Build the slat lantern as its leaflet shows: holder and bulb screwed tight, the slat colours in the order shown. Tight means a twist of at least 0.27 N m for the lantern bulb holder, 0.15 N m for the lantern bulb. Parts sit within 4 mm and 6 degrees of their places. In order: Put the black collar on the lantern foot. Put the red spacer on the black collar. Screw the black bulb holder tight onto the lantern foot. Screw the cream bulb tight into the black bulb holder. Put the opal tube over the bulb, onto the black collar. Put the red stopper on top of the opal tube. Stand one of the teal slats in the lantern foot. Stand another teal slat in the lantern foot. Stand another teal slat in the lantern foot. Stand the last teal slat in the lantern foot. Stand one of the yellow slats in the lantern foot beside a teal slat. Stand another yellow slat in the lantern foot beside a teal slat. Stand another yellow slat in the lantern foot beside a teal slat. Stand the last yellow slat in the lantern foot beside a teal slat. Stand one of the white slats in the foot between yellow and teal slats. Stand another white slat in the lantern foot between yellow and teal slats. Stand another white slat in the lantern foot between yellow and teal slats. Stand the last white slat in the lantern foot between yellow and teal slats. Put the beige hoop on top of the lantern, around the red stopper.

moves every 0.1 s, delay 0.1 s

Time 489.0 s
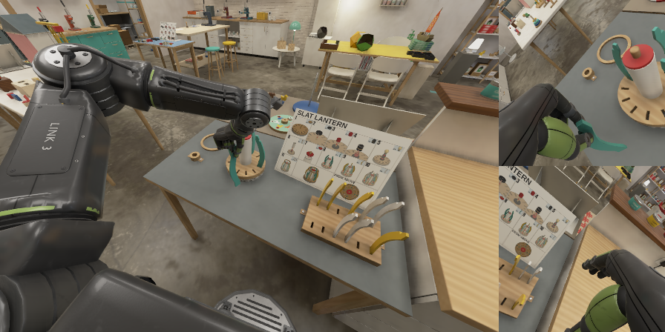C546 R606555283500600500553500585096t515488623i521606624m504606625r487607622l472604602e629535200 L487593356500600500573499432000t515462624i516446626m506455563r490457556l478458551e432526323 E517546

L484501532501481500500e509506504
L489501521501486500500
L494500510501492500500
hold
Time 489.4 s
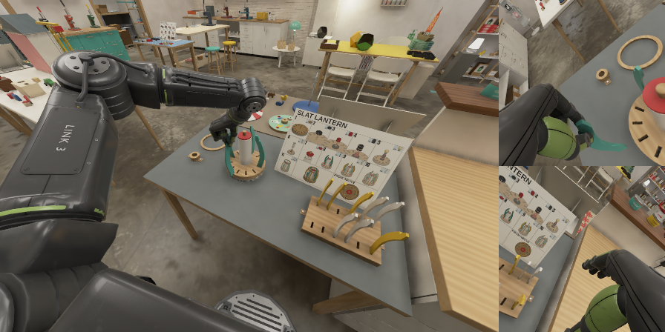C546 R606555283500600500553500585096t515488623i521606624m504606625r487607622l472604602e629535200 L481594369500600500588500452000t515462624i516446626m506455563r490457556l478458551e435529324 E517546

hold
hold
L502500503500499501500
L506502508500498502500
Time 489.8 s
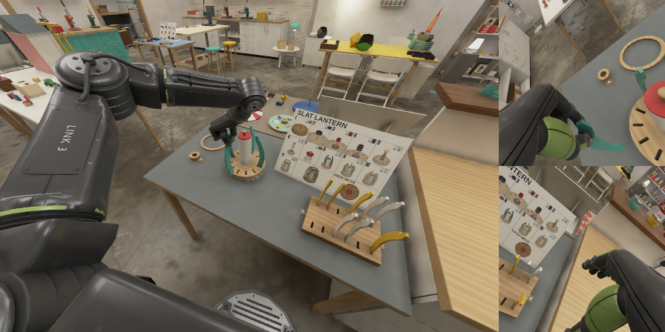C546 R606555283500600500553500585096t515488623i521606624m504606625r487607622l472604602e629535200 L481594369500600500589500453000t515462624i516446626m506455563r490457556l478458551e436529325 E517546

L509505514499498503500
L510507519499498503500t501487496i502512496
L508508521500498502500
L505508520
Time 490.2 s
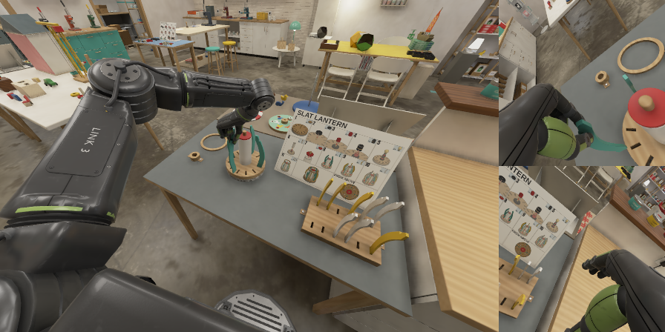C546 R606555283500600500553500585096t515488623i521606624m504606625r487607622l472604602e628535200 L486598377495600498590504457000t515461624i516446626m506455563r490457556l478458551e447533327 E517546

L501506514
L498503508
L498501503
hold
